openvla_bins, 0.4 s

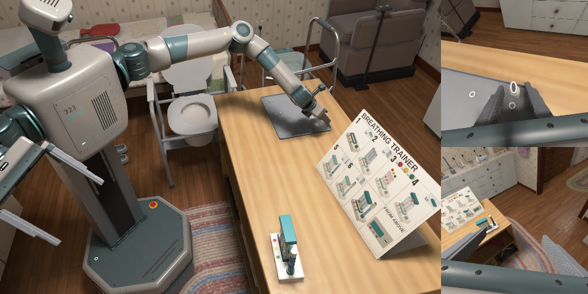R -291 127 655, 79 57 23, -47 80 -37, 128. L 473 -133 1489, 59 28 76, 54 56 -63, 48. Base. Camera 1780, -7 -71 -70

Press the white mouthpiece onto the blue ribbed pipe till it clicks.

128 128 128 128 128 128 255 130 130 132 128 128 128 95 128 128 128
